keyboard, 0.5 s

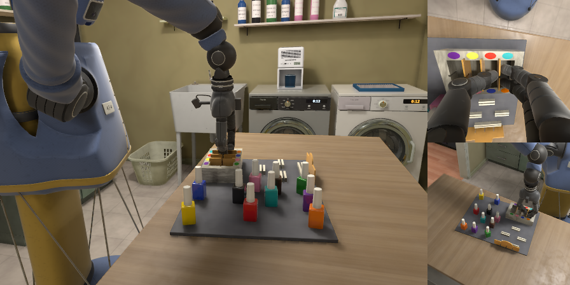R 21 288 874, 1 100 8, 18 -8 98, 3, tips 0 -13 176, 15 12 178, -15 13 178. Base. Camera 348, -1 29 96, 100 3 0

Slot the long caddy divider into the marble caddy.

> d1 r13 q1 z6 thumb 0 -2 0 index 0 1 0
